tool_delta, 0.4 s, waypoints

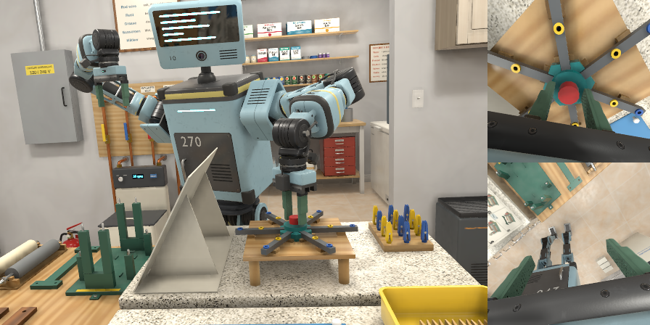R -450 19 1375, 0 100 0, -87 0 50, 110. L 107 317 934, 0 100 0, 55 0 -84, 42. Base. Camera 1336, -1 18 98, 100 6 0

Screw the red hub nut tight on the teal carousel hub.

R500499500501500500500 L500500501500500509460 B500500500
